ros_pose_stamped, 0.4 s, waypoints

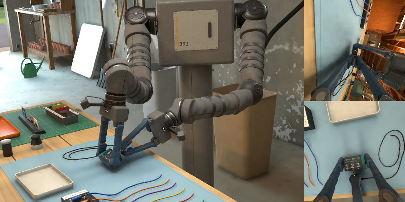R 672 -319 37, 13 -19 -97, -82 -57 0, 69. L 644 -270 44, 55 -78 -28, 17 -23 96, 7. Camera 1882 -133 564, -96 -3 -29, -2 100 -5
right_pose: {position: {x: 0.6718, y: -0.3188, z: 0.0367}, orientation: {x: 0.880, y: -0.460, z: 0.104, w: 0.054}}
right_gripper: {position: 0.0687}
left_pose: {position: {x: 0.6439, y: -0.2702, z: 0.0444}, orientation: {x: 0.762, y: 0.245, z: 0.181, w: 0.572}}
left_gripper: {position: 0.0069}

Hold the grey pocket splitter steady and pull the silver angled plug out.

right_pose: {position: {x: 0.6718, y: -0.3188, z: 0.0369}, orientation: {x: 0.880, y: -0.460, z: 0.104, w: 0.054}}
right_gripper: {position: 0.0592}
left_pose: {position: {x: 0.6500, y: -0.2788, z: 0.0413}, orientation: {x: 0.762, y: 0.244, z: 0.181, w: 0.572}}
left_gripper: {position: 0.0000}
